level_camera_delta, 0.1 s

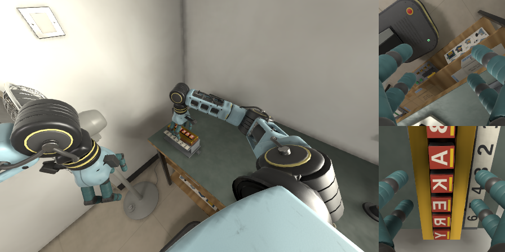R -39 494 442, 0 100 0, -66 0 -75, 69, tips 19 -43 131, 19 42 131, -19 42 131, -19 -42 131. L -208 359 129, 0 100 0, -14 0 99, 61, tips 19 38 131, 19 -38 131, -19 -39 132, -19 39 131. Base. Head -38 46. Camera 1365, 0 72 69, 100 0 0

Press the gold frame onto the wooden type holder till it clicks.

R501493498500500500501t500500500i500501500m500500500r500500500 L500500500500500500501t500499500i500499500m500500500r500500500 B500500500
